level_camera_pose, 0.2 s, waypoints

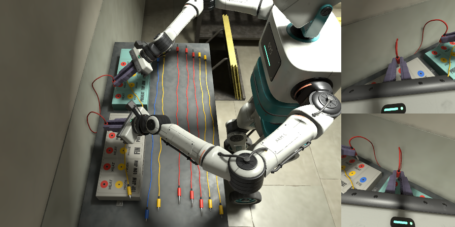R -226 822 706, -77 57 -30, -36 0 93, 13. L -229 822 487, -76 57 32, 39 0 92, 13. Base. Camera 971, 1 83 55, 100 -1 0
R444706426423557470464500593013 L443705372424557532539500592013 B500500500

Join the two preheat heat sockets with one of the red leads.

R445711425423557470464500593000 L444711372424556532539500592000
